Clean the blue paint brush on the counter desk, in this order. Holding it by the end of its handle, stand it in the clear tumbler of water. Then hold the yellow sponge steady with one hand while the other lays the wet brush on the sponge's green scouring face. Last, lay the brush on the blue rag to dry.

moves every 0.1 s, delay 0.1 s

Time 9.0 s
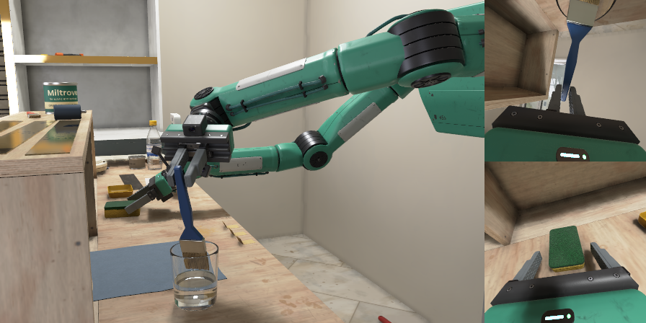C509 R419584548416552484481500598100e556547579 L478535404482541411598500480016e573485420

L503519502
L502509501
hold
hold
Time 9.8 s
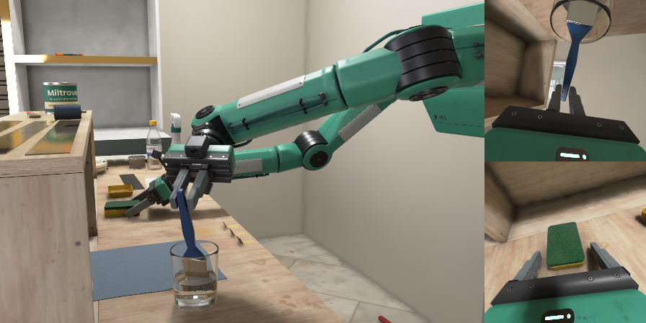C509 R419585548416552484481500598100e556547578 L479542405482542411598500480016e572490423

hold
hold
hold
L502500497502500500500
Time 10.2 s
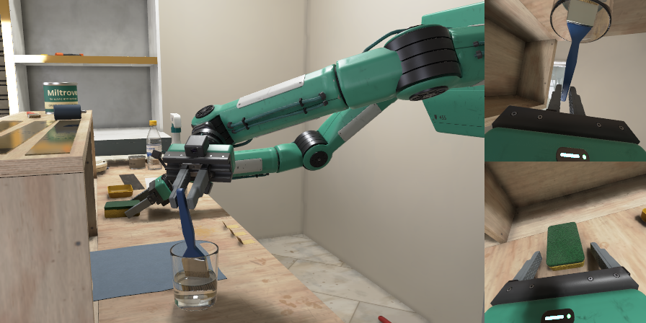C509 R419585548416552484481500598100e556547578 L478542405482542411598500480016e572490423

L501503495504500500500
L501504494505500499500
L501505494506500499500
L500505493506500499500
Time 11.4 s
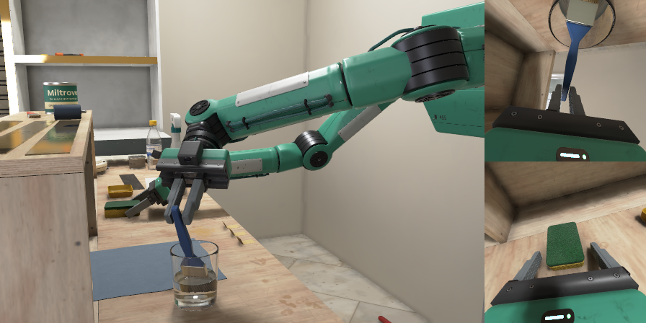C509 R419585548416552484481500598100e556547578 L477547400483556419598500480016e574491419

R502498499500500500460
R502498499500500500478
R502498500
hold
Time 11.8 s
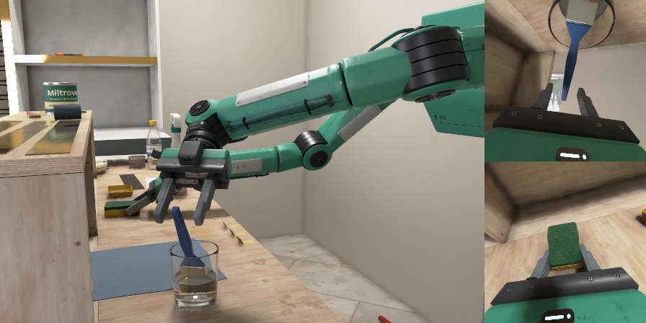C509 R419585548416552484481500598055e556547578 L477547400483556419598500480050e574491419

R502498499 L502499499
R507492494500499500500 L502500499503500500500
R513487487500496500500 L502502498507500499500
R523485475500491501500 L502503497511500498500
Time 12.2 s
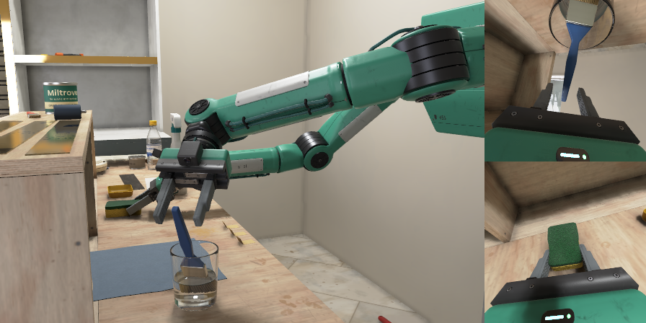C509 R421583546416552482480500598055e557547579 L477547400483558420598500480050e574491418

R532488465500486501500 L502504497515500497500
R536491461500483500500 L502505497517500497500
R535494462500482500500 L501506497518500497500
R533497464500481500500 L501506498517500497500
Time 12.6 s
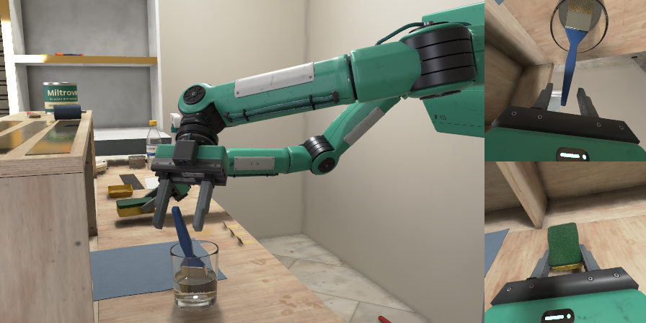C509 R434579532422552466460500592055e563552585 L477549399487575435598500480050e575490415

R531498466500480500500 L502506499516500497500
R530498467500480500500 L502504499512500498500
R530498467500480500500 L502502499508500498500
R530498467499480500500 L503500499504500499500
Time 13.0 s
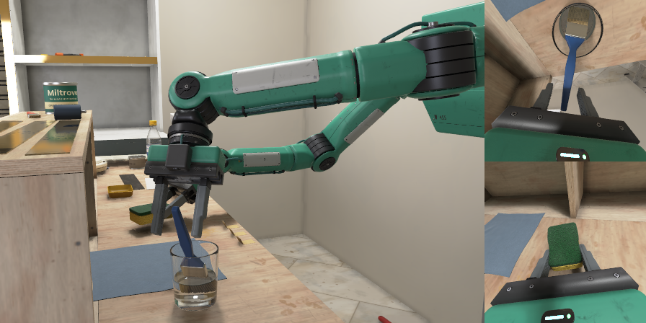C509 R447579517435552445435500576055e564551593 L477552398490588453598500480050e575491415

R530498467499480500500 L503500500502500500500
R530498467500480500500
R530498467500481500500
R530498467500481500500
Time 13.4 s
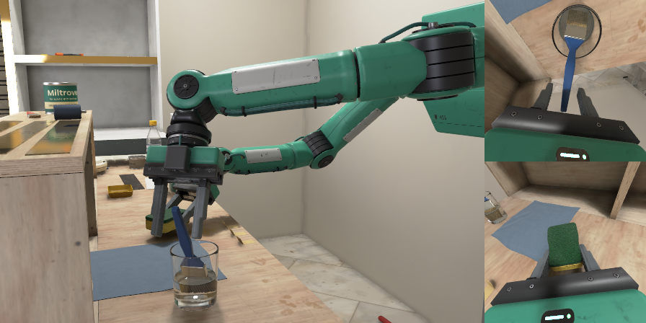C509 R459579503454552428416500554055e563549594 L477552398491589455598500480050e575491415

R530498467500480500500
R530498467500480500500
R531499468500481500500
R530499468500481500500
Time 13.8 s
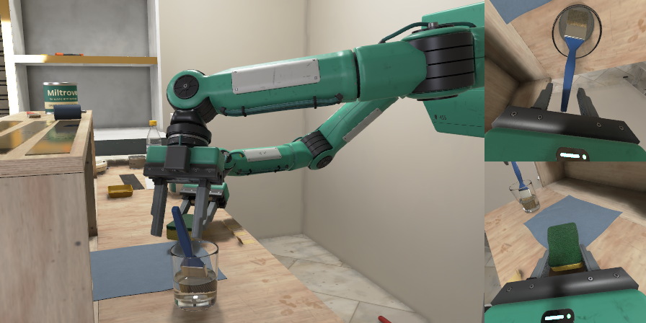C509 R472579488477552418404500527055e561549589 L477552398491589455598500480050e575491415

R530499467500481500500
R530499467500481500500
R530498468500481500500e493497469
R531499468500481500500
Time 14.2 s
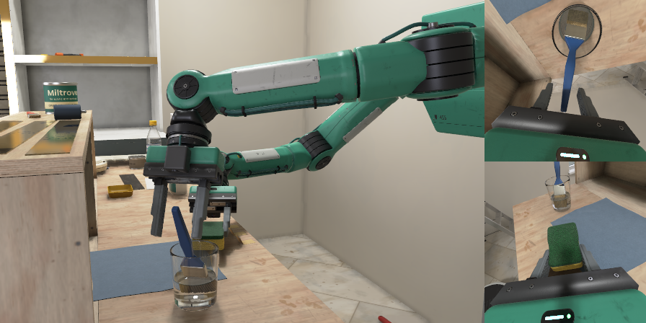C509 R484579474501551414400500499055e558548580 L477552398491589455598500480050e575491415

R530499468500481500500
R529502469501482500500
R527504470500484500500
R525508473500487500500
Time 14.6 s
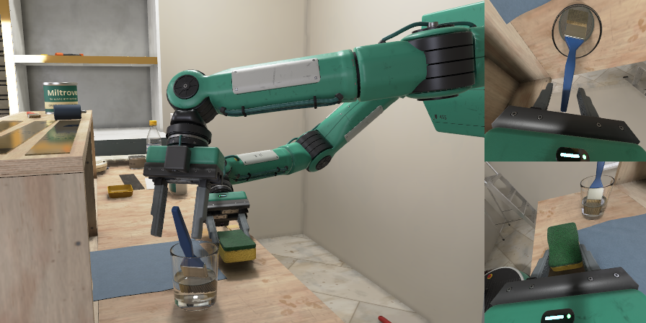C509 R497580460525551418404500471055e555546567 L477552398491589455598500480050e575491415

R523509476500490500500
R519509481500492500500
R514508486500494501500
R508505493
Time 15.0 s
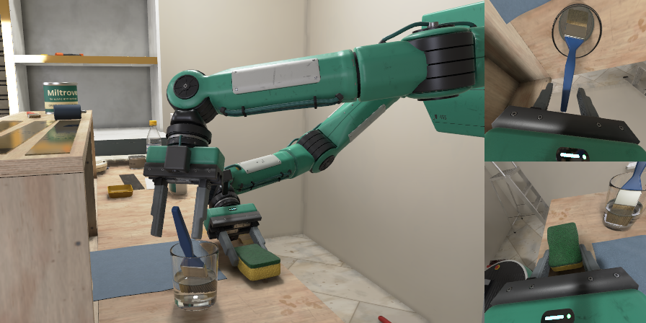C509 R506584450537551422410500457055e554544556 L477552398491589455598500480050e575491415

hold
L502498501
hold
hold
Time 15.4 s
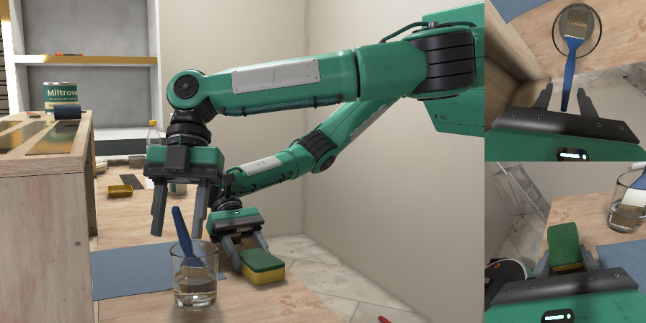C509 R507585449538551423410499456055e554544554 L477552398491589455598500480050e575491415

hold
hold
R500500501 L503499501
hold
R501499501
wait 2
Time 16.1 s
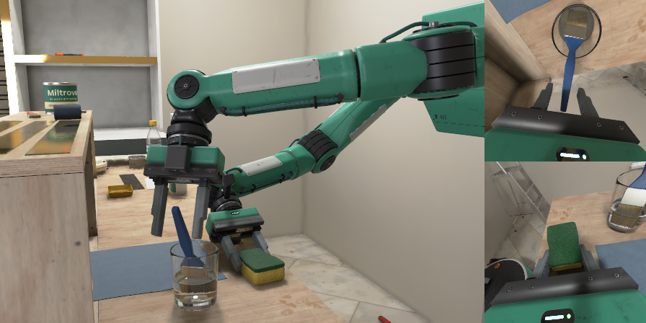C509 R507585449538551423410500456055e554544554 L477552398491589455598500480050e575491415

L502498501500500500460
L502498501500500500460
L503498501500500500460
L503499501500500500479
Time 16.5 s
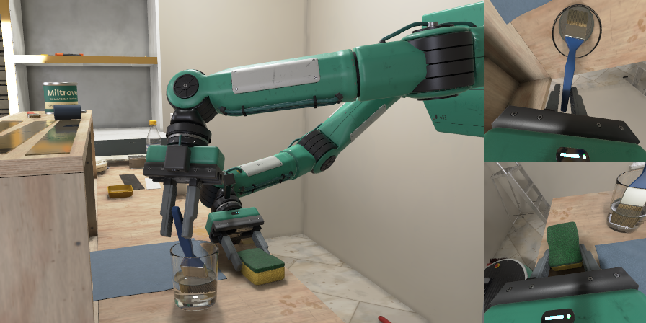C509 R507585449537551423410500456055e554544554 L477552398491589455598500480018e575491415

hold
hold
L502494499
L501486495
L500474491
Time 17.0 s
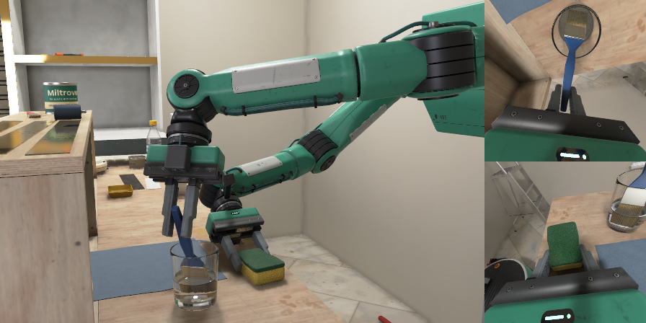C509 R506585449537551423410500456055e554544554 L477552398491589455598500480017e575490415

L501464489501499501500
L503456489502498501500
L505451490504498501500
L510463495508496501500
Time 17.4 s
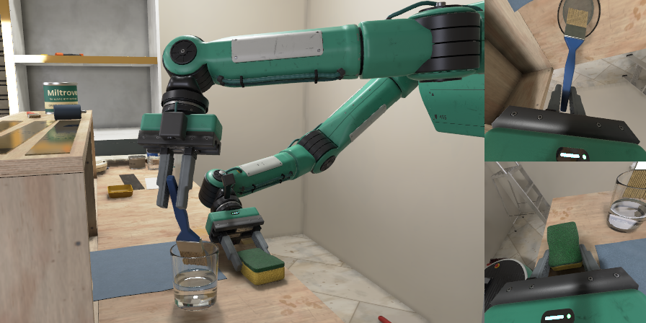C509 R506585449538551423410500456055e554544554 L477537393491590456598501481017e575483412

L517486500512493501500
L521506505515491502500
L524516507516490502500
L525519509516490502500e517523472
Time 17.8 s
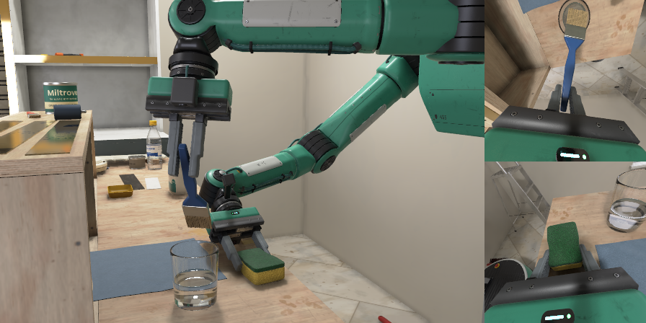C509 R507585449537551423410500456055e554544554 L481529393492594468599504489017e580479401

L525520512516491502500e518526474
L524521514516491502500e519523476
L524521515516491502500
L525523517516491502500
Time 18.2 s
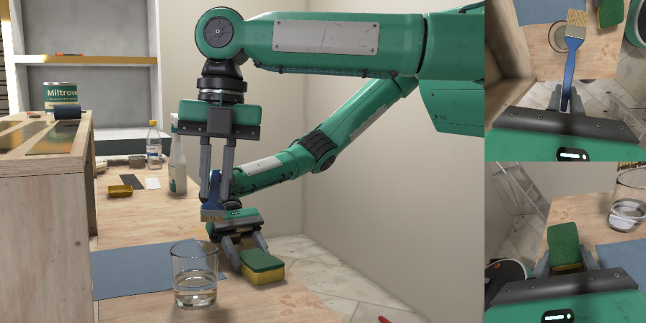C509 R507585449537551423410500456055e554544554 L493539397492599493599509507017e590489387

L525525519516490502500
L525527521516490502500
L525530523517491502500
L525533525516491502500
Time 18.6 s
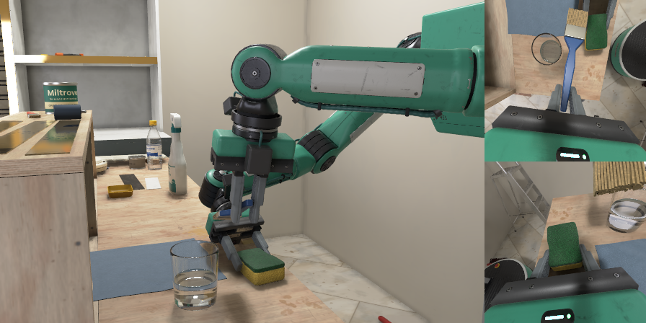C509 R507585449537551423410500456055e554544554 L503550405488598515597508524017e601500377

L525535528515491502500
L523536529515492502500
L521535527514493502500
L517530522510494501500
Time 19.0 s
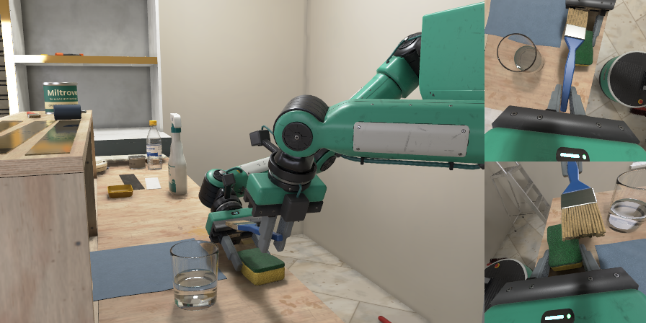C509 R507585449537551423410500456055e554544554 L514566417482592536593504538017e614514372

L513522517507496501500
L508512511504498501500
L503504505502499500500
hold
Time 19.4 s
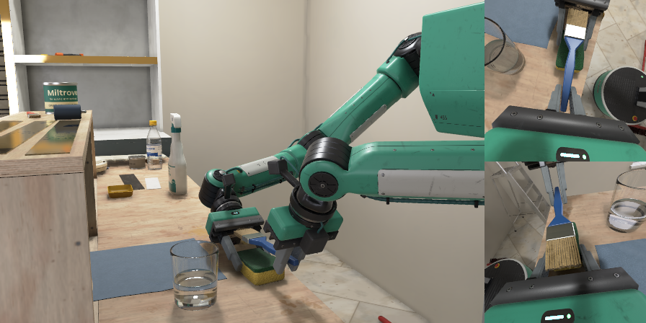C509 R507585449537551423410500456055e554544554 L519576424478587544590500544017e621521372

hold
hold
hold
hold
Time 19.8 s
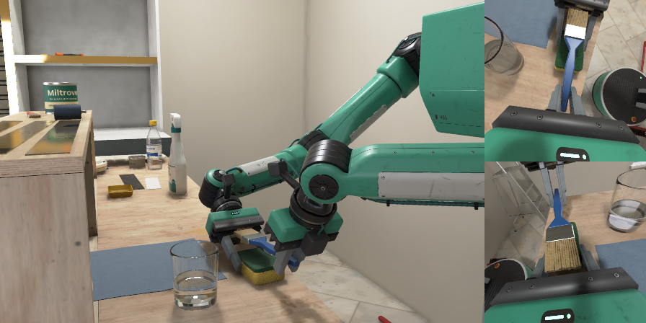C509 R507585449538551423410500456055e554544554 L519576424478586545590500544017e620522372

L499499501
hold
hold
hold
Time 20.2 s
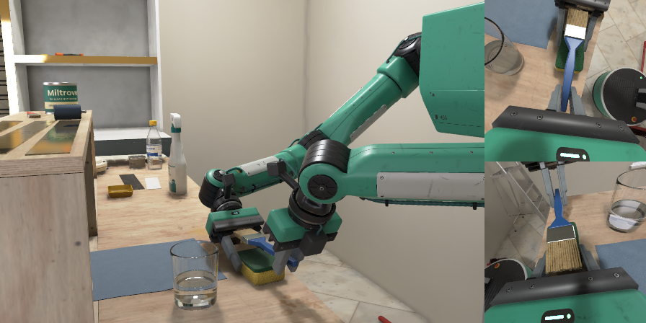C509 R507585449537551423410500456055e554544554 L519576424478586545590500544017e620522372

L502507501
L502515500501500500500
L502516500
L502512500500500500527
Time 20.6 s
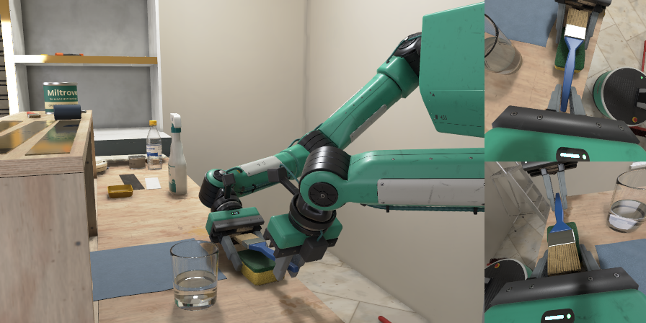C509 R507585449537551423410500456055e554544554 L519580424478586546590499544017e620523373

L501506501
hold
hold
hold
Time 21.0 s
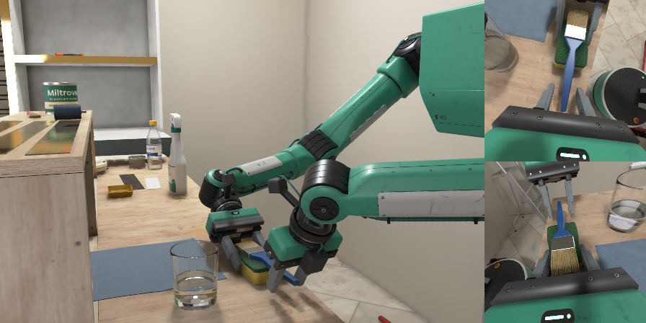C509 R507585449537551423410500456055e554544554 L519583424478586546590499544044e620525373

hold
L502496500
L502494499499500501500
hold
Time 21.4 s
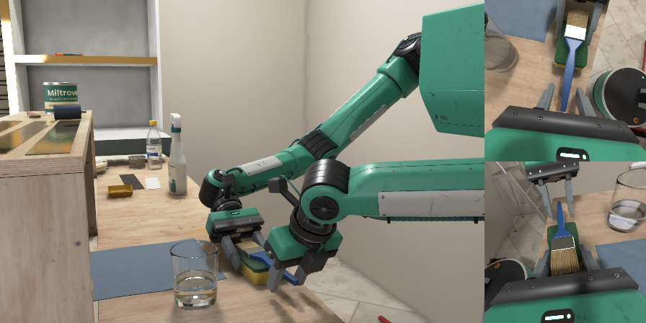C509 R507585449537551423410500456055e554544554 L519583424478586546590499544044e621524373

L501498500
L501499501500500500460
L501499501500500500460
L501499501500500500470
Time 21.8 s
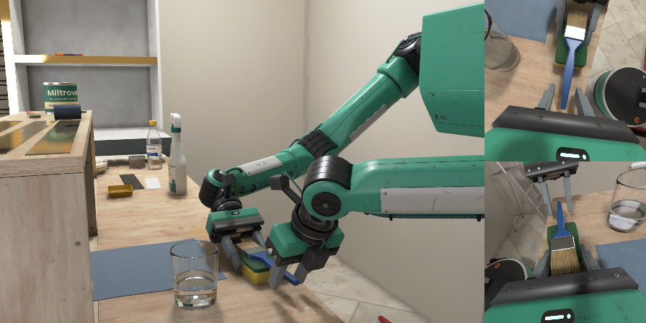C509 R507585449537551423410500456055e554544554 L520582424478586545590500544041e621524373

hold
L501497500
L503490496
L504481491
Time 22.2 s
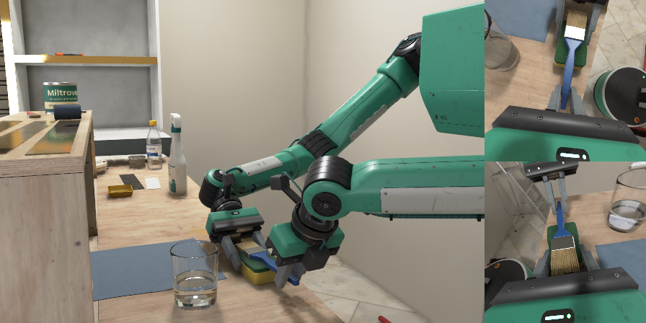C509 R507585449537551423410500456055e554544554 L520582423478586545590500544018e621524372

L499475485500499500500
R500498502 L492474483499498499500
R496493507500501500500 L477480491499493499500
R490488513500504500500 L464488505499488499500
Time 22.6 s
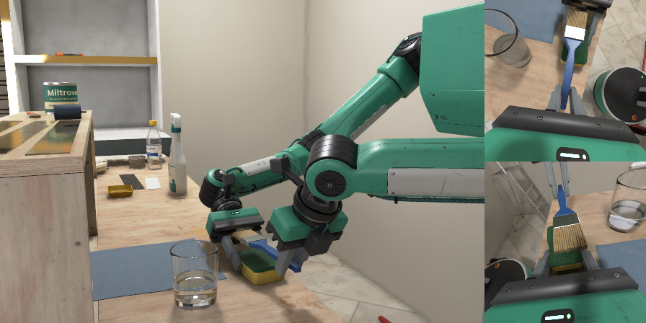C509 R507585449537551423410500456055e554544554 L519573417477587544589500546018e622519370

R479487525500509500500 L461496522498484498500
R471488535500513500500 L463501536498482498500
R468490539500516500500 L465503543498481499500
R468494538499518500500e505505528 L465503543498482499500
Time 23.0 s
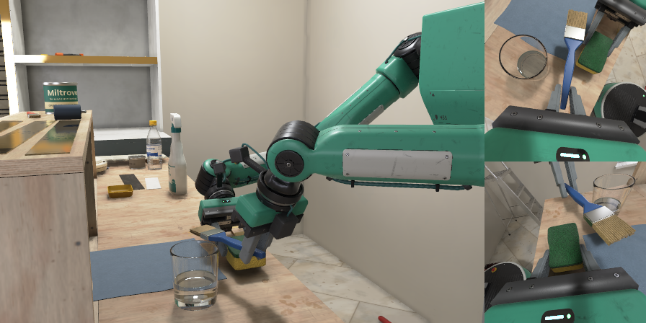C509 R498581459528552419405500468055e553545564 L503571425471588537577498564018e608518379

R470497536499519500500e508507526 L465504542498483499500
R471498533500519500500 L465506540498483499500
R472499532500519500500 L469510536498484499500
R473499532500519500500 L473514531498487499500
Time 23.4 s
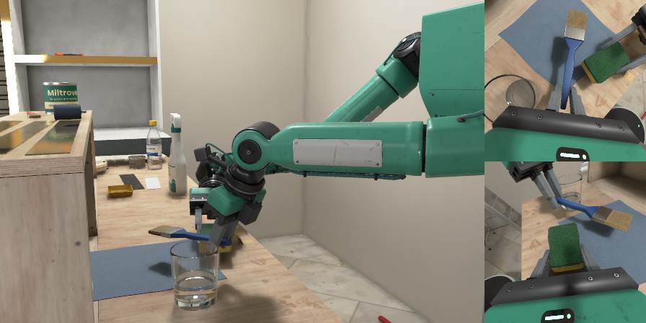C509 R486579473507552415400500491055e556547578 L489572440465590527560499580018e594518395

R473498532500519500500 L479519524499490500500
R472499532500519500500 L485521516499493500500
R472499531500519500500 L491521510500495500500
R472499531500519500500 L494518506500496500500
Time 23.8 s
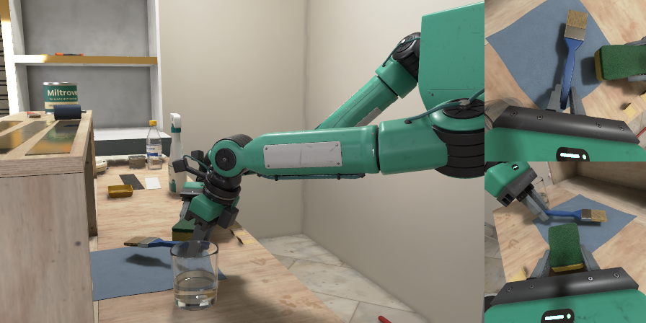C509 R471579489480552417403500524055e559548588 L477581453463591518544500590018e585518411

R473499532500519501500e505501510 L498510503
R473498532500519501500e504501508 L501502501
R473498531500519500500
R472499531500519500500
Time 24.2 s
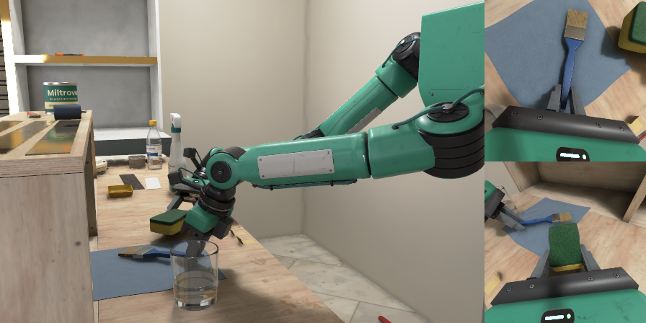C509 R460579502459552425412500547055e562548594 L474586455462591517540500591018e583520416

R472499532500519500500
R473499532500519500500
R473498532500520500500
R473498531500520501500
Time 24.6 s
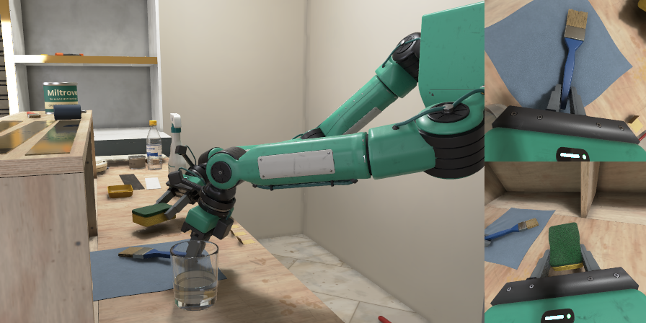C509 R446579518438552441432500573055e562547596 L475586455462591517540500591018e583520416

R472499530500519501500
R472500531501519500500
R473501531500518500500
R474503530500517500500
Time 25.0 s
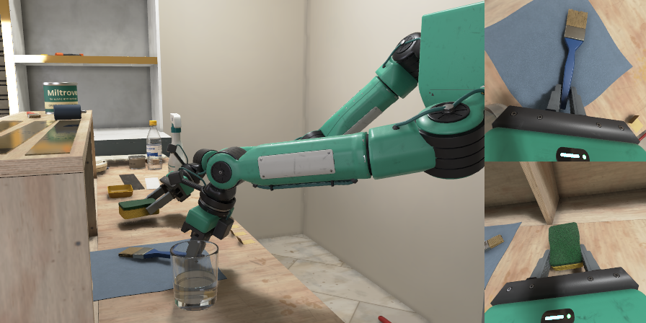C509 R433579532423551462455500589055e561549591 L475586455462591517540500591018e583520416

R476507527501514500500
R479509524501512500500
R484510520500509500500
R488507514500506500500
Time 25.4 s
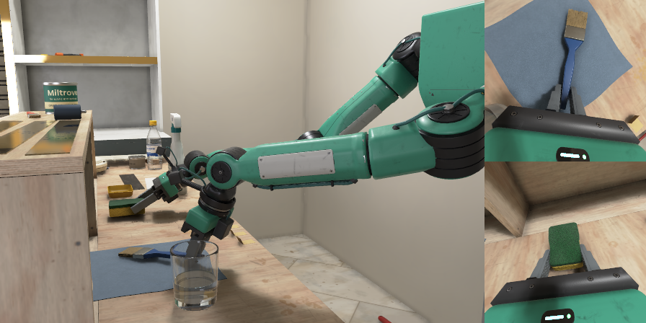C509 R423583544417552479476500597055e558547583 L475586455462591517540500591018e583520416

R494504508
hold
hold
hold
